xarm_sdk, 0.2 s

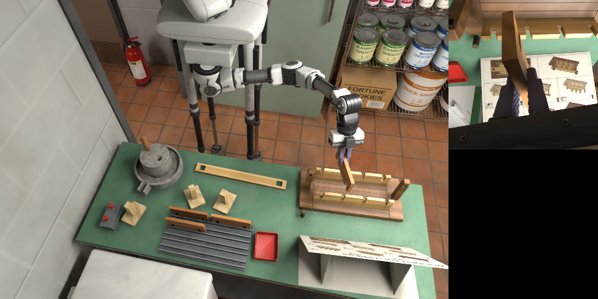R 550 586 258, 41 13 -90, -30 96 1, 11. Base. Camera 1291 368 1321, -55 -18 -82, -22 97 -6
arm.set_servo_cartesian([549.7, 585.9, 258.1, 179.6, 25.6, -163.0])
arm.set_gripper_position(87)
base.move(0.0, 0.0, 0.0)

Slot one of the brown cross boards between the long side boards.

arm.set_servo_cartesian([531.1, 612.3, 223.3, 179.7, 25.6, -170.7])
arm.set_gripper_position(4)
base.move(-0.2, -0.2, 0.0)
